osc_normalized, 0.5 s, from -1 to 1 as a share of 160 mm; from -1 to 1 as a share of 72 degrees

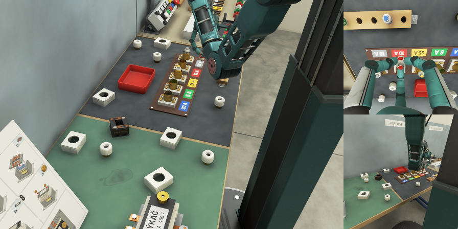R 135 -411 111, -1 0 -100, 77 63 0, 16, tips 0 -16 151, 14 8 151, -14 8 151. Base. Camera 423 771 749, -12 -77 -62, -99 10 8

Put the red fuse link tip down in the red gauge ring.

[0.393, -0.184, -0.017, -0.004, -0.003, 0.078, 0.98, 0.000, 0.000, 0.000, 0.000, 0.000, 0.000, 0.000, 0.000, 0.000, 0.000, 0.000, 0.000]
